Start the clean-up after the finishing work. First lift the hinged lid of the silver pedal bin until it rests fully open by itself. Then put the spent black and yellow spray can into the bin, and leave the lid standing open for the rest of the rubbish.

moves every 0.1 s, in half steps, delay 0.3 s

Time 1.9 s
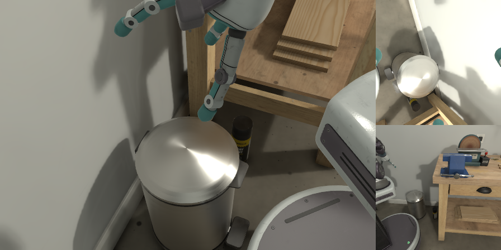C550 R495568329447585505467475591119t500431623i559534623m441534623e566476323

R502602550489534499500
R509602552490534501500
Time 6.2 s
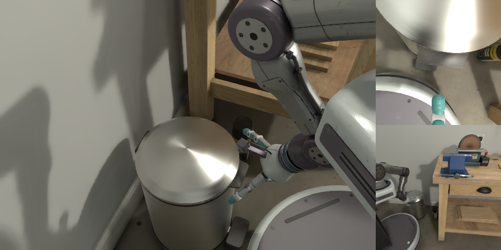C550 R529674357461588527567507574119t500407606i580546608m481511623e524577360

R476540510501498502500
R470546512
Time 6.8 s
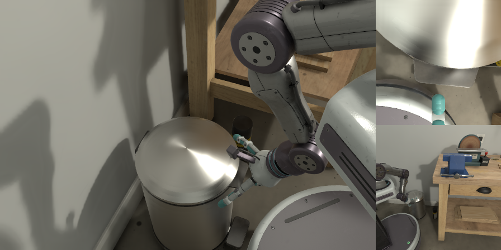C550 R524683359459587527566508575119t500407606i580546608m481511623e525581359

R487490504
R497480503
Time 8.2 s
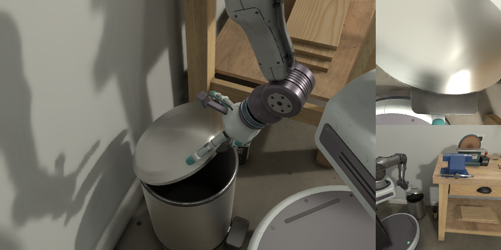C550 R509650366458587526570513571119t500407606i580546608m483510623e517548361

R430424536503510522500m495503500
R426430537506508525500m494504501
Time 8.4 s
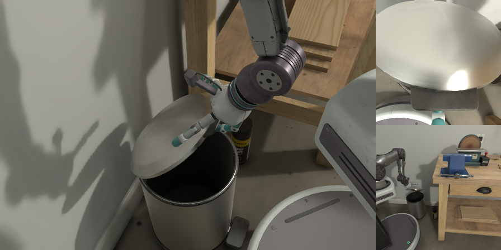C550 R503640369457586526572515568119t500407606i580546608m484509622e518537360

R420438539507508527500m495503502
R417446541505508528500m498501503
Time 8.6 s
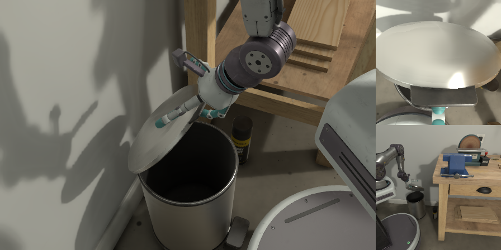C550 R496632372452583529573520565119t500407606i580546608m482511622e519529358

R413456542505508528500m504498502
R413468544504508526500m509495501
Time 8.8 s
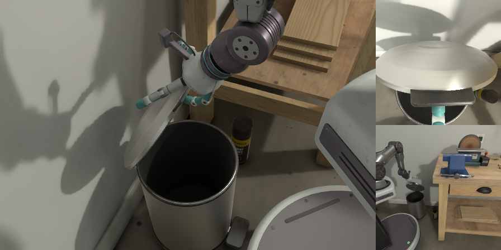C550 R487625376446578532573525564119t500407606i580546608m477513623e520524357

R422480539503504522500m512493499
R436486530503502516500
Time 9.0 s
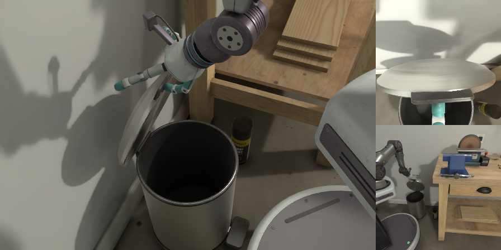C550 R478620380440572535572531562119t500407606i580546608m476514624e520522356

R453492522504500511500m508496498
R466496518
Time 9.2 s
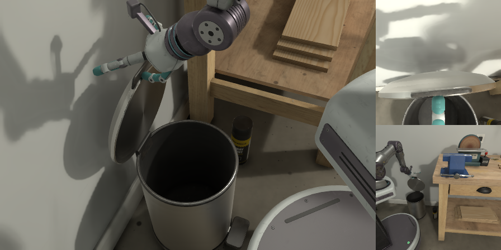C550 R469617384435566537571536560119t500407606i580546608m480512625e520523356

R475498513
R482498510501500502500
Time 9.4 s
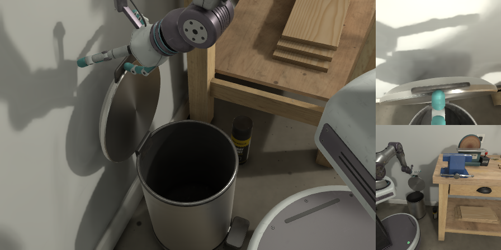C550 R462616387432562538569539560119t500407606i580546608m486508624e519525356

R491498505
hold
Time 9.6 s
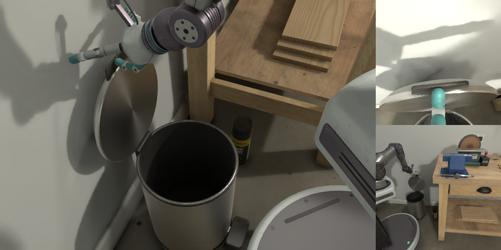C550 R459616389431561538569540561119t500407606i580546608m489507624e518527356

hold
hold
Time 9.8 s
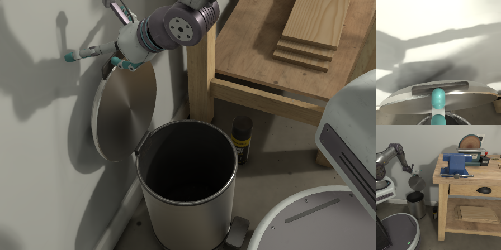C550 R458616389431561538569540561119t500407606i580546608m488507624e518528356

R512498498499500498500
R528498490498500494500
R549496484494502489500
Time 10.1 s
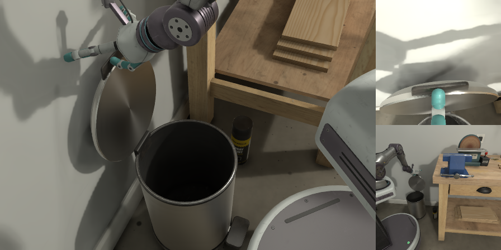C550 R457616389430561538569540561119t500407606i580546608m488507624e518528356

R568494477491502484500
R583494478489504479500
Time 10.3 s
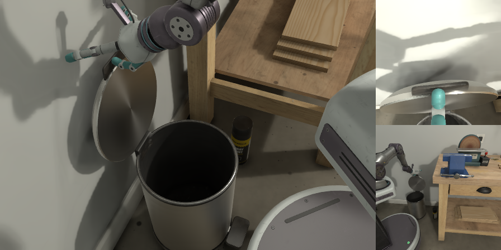C550 R459615389431562538569539561119t500407606i580546608m488507623e518528356

R593494482485506475500
R595494487483508474500
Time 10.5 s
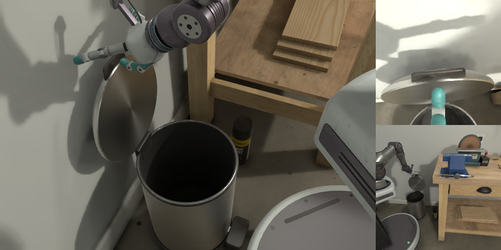C550 R464615387434566537571538559118t500407606i580546608m489506623e519525356

R594494492482510472500
R589496496482510472500
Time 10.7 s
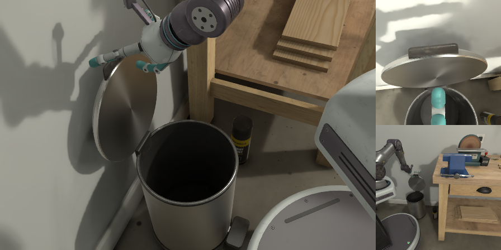C550 R473615384440572535575535557118t500407606i580546608m489506623e521520356

R579496497484510476500
R561496499487508481500
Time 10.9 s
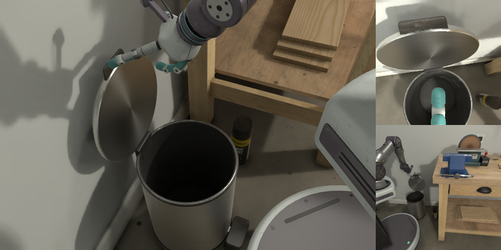C550 R482614383448579533579531553118t500407606i580546608m489506623e524515356

R540498499492506488500
R522498501496502493500
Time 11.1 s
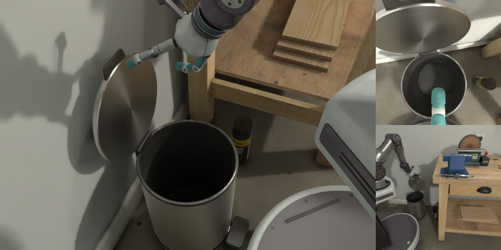C550 R491614382457585529584526548118t500407606i580546608m489506623e527510357

hold
hold
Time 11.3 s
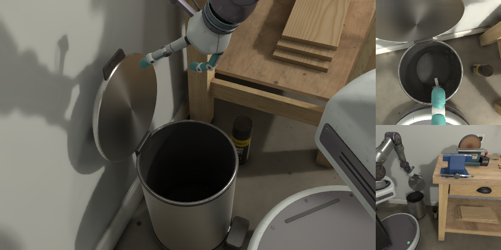C550 R496614382462589527586523545118t500407606i580546608m489506623e530508358

hold
R503502501
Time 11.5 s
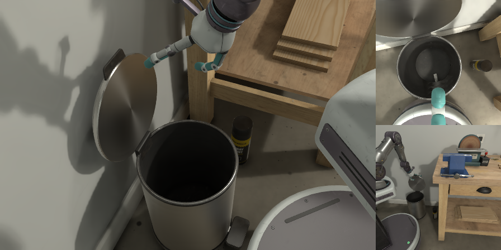C550 R498614382464590526587522544118t500407606i580546608m489506623e531507358

R503510501e500512500
R503520501e500522500
R503532501e502534499
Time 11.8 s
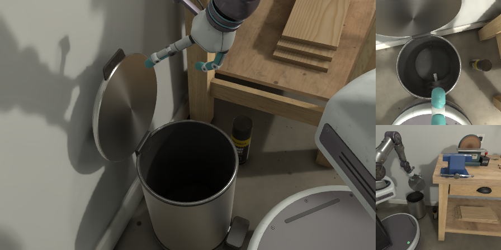C550 R498614382464590526587522544118t500407606i580546608m489506623e531507358

R503540501e500542500
R503552501e497552503
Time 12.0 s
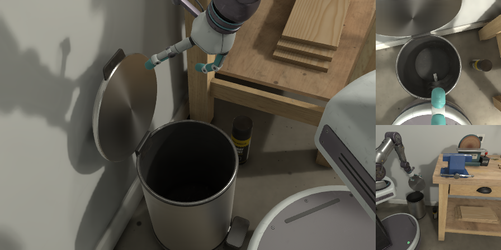C550 R498615382464590526587522544118t500407606i580546608m489506623e531508358

R503556501e493556504
R502550499e497550503
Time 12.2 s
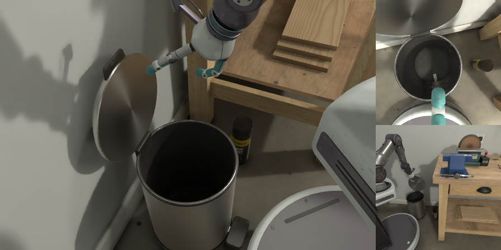C550 R498619382464590526587522544118t500407606i580546608m489506623e531511358

R502542499e500544500
R503542501e500544500
